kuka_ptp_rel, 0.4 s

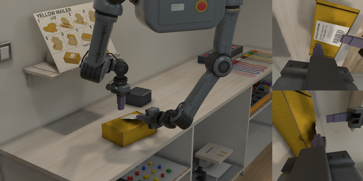R joints -2 -1 -88 41 62 10 -49, 278 62 109, 88 41 -25, 23 11 97, 0. L joints 5 15 -27 86 -70 -73 30, 346 137 144, 0 0 -100, -91 -42 0, 0. Torso joints 669. Base. Camera -1542 672 969, 89 -29 -35, -31 -95 -1

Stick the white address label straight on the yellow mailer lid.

R: PTP_REL {A1 -0.95, A2 -3.74, A3 2.68, A4 -8.19, A5 -0.09, A6 4.67, A7 2.69}
R: GRIP(0.0)
L: PTP_REL {A1 5.63, A2 -0.62, A3 -10.47, A4 -9.15, A5 14.05, A6 5.28, A7 -5.82}
